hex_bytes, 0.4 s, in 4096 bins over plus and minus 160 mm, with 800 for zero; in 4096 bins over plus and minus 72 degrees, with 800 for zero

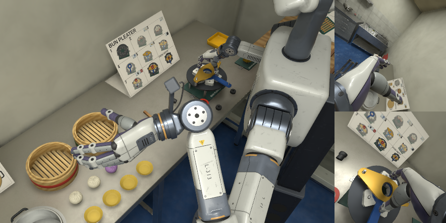R 259 1096 1301, 5 100 3, -76 2 65, 93, tips 15 -7 124, 24 101 125, 6 101 125, -10 40 66, -22 39 60. L -137 554 440, -90 22 37, 37 -4 93, 96, tips 15 12 123, 21 -106 124, 4 -106 125, -13 -107 122, -28 -104 102. Base. Camera 1220, 3 74 67, 100 -4 0

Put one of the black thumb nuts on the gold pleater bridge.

9775997277E981666D06F800800800800800800800800800800800800800800800800800800800800800000800800800800800800800800800800800800800800800800800800
